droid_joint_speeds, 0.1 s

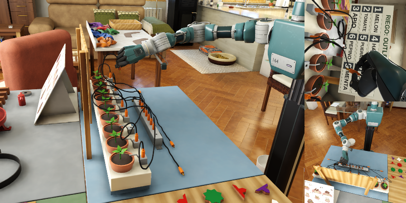R joints 77 50 -80 87 24 -41 4, 754 -268 1052, 64 -53 -56, 70 70 15, 0, tips 18 36 106, 19 56 108, 6 46 63, -10 43 55, -22 42 50. Torso joints 716. Base. Camera 998 841 1414, -32 -85 -42, -94 33 5

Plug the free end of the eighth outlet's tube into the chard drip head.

[-0.69, -0.13, 0.20, -0.21, -1.26, 0.33, 0.41, 1.00, 0.000, 0.000, 0.000, 0.000, 0.000, 0.000, 0.000, 0.000, 0.000, 0.000, 0.000, 0.000, 0.000, 0.000, 0.000, 0.000, 0.000, 0.000, 0.00]
